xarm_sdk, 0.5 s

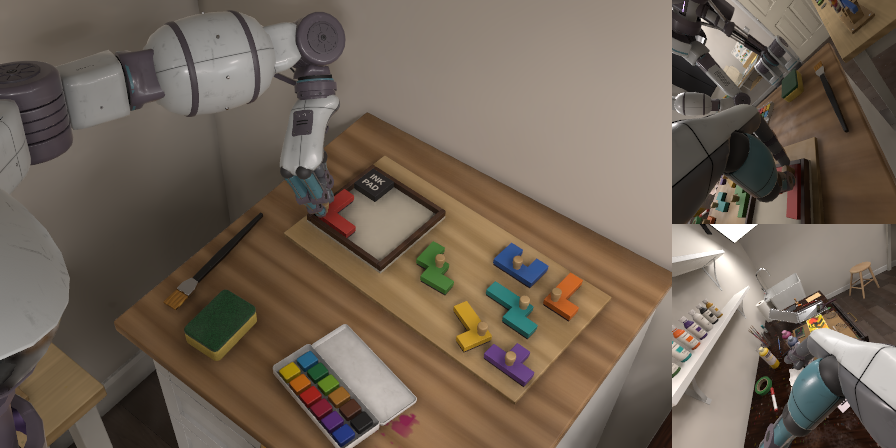R 503 -559 282, 85 -11 -52, -23 -96 -17, 119, tips 21 -14 152, 30 130 154, 6 130 155. L 699 254 57, 8 -32 -94, 92 40 -5, 2, tips 22 -41 153, 25 -71 155, 9 -56 78. Base. Camera -23 -399 1082, 51 44 -74, 65 -76 -1
right.set_servo_cartesian([503.2, -558.8, 282.0, -161.7, -57.1, -29.0])
right.set_gripper_position(850)
right.move_thumb(21.3, -13.6, 151.9)
right.move_index(29.9, 129.6, 153.6)
right.move_middle(5.7, 130.2, 154.5)
left.set_servo_cartesian([699.3, 253.9, 57.2, -176.7, 19.0, 114.5])
left.set_gripper_position(13)
left.move_thumb(22.2, -41.1, 152.8)
left.move_index(24.7, -71.0, 154.8)
left.move_middle(8.7, -55.7, 78.3)
base.move(0.0, 0.0, 0.0)

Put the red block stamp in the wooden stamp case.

right.set_servo_cartesian([503.3, -559.0, 281.7, -161.7, -57.0, -29.0])
left.set_servo_cartesian([698.3, 255.1, 51.7, -176.8, 19.4, 115.0])
left.set_gripper_position(7)
left.move_thumb(22.0, -40.2, 152.7)
left.move_index(24.6, -72.1, 154.8)
left.move_middle(8.6, -55.7, 78.2)
base.move(0.0, -0.1, 0.0)
